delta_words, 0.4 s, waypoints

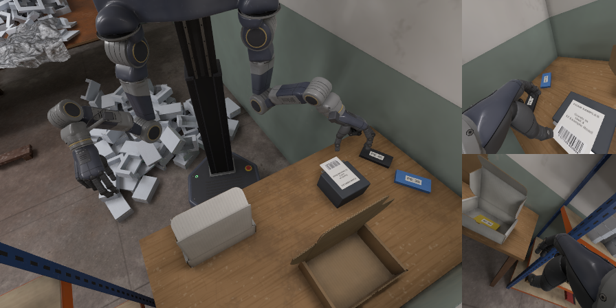R -414 611 372, 15 98 -13, 37 -18 -91, 46, tips 15 16 124, 23 77 125, 6 78 125, -10 40 66, -21 39 59. L 360 664 514, 12 95 -30, -99 14 5, 78, tips 15 0 125, 24 -93 126, 6 -94 125, -10 -40 66, -22 -39 60. Base. Camera 1643, -6 79 61, 100 8 0

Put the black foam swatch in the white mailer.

R right 0 open 1t500500500i500500500m500500499r500500499l501500499 L right 67 down 16 away 19 tipnear 2 ccw 28 tipleft 3 open 1t500500500i500500500m500500500r500500500l500500500 B500500500
